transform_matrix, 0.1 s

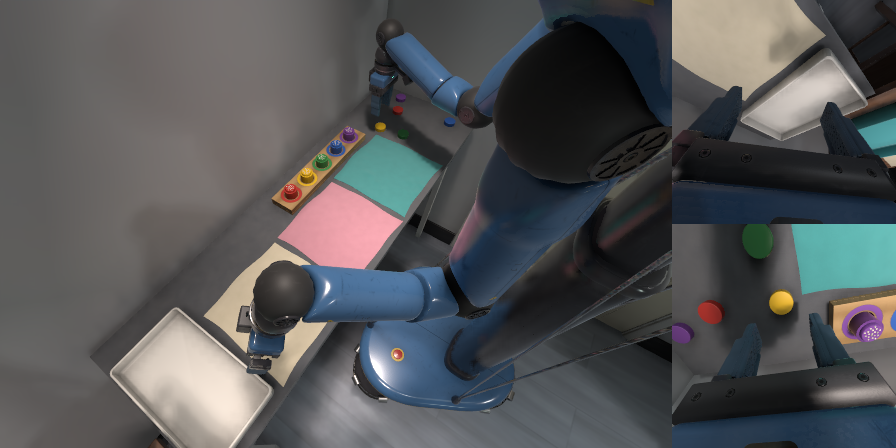R 518 -339 91, 0 1 -100, 0 100 1, 58. L 311 444 158, 27 19 -95, -56 83 0, 94. Base. Camera 107 490 748, 33 -46 -83, -82 -58 -1
right matrix: -1.000 -0.002 0.000 0.518 -0.002 1.000 0.006 -0.339 0.000 0.006 -1.000 0.091; gripper: 0.058
left matrix: -0.782 -0.564 0.267 0.311 -0.532 0.826 0.186 0.444 -0.325 0.003 -0.946 0.158; gripper: 0.094
base: 0.000 0.000 0.000

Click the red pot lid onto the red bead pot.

right matrix: -1.000 -0.002 0.002 0.514 -0.002 1.000 0.001 -0.385 -0.002 0.001 -1.000 0.091
